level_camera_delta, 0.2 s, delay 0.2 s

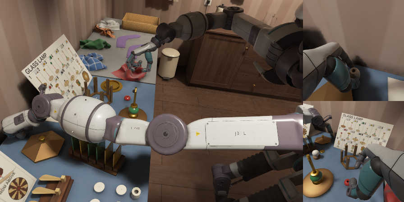R 5 552 948, -3 92 -38, -100 -4 -2, 18, tips 25 31 133, 25 86 135, 9 54 92. L -458 694 588, -23 91 35, 84 1 55, 16, tips 21 -34 153, 23 -86 154, 9 -54 83. Base. Camera 1481, 8 61 79, 99 -14 0

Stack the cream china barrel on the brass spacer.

R500500500500500500501t500500500i500500500m500500500 L501487501500500500485t502475492i504525493m500500496 B500500500
